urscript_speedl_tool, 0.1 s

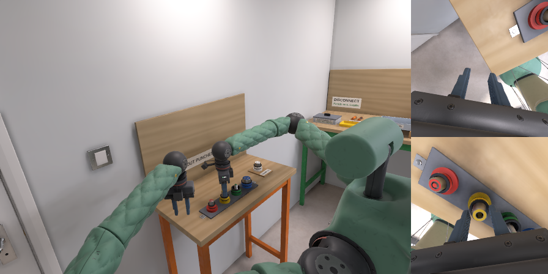R 37 613 949, 0 100 0, -3 0 100, 37. L -139 566 760, 0 100 0, 100 0 -1, 35. Base. Camera 673, -3 33 94, 100 9 0

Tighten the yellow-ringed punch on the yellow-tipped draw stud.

speedl(in_tool([0.000, 0.000, 0.000, 0.00, 0.00, 0.00]), a=5) # right
rq_move(255) # right
speedl(in_tool([0.000, 0.000, 0.000, 0.00, 0.00, 0.00]), a=5) # left
rq_move(174) # left
set_base([0.000, 0.000, 0.00])
